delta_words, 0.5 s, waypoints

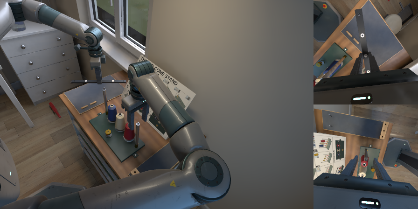R -7 583 444, 0 100 1, -72 1 -69, 61. L -249 649 773, 0 100 0, -15 0 99, 22. Base. Camera 798, 9 72 69, 99 -13 0

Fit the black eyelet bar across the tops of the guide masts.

R right 76 up 4 near 115 tipnear 1 ccw 37 L right 94 up 82 near 102 cw 33 close 22 B500500500
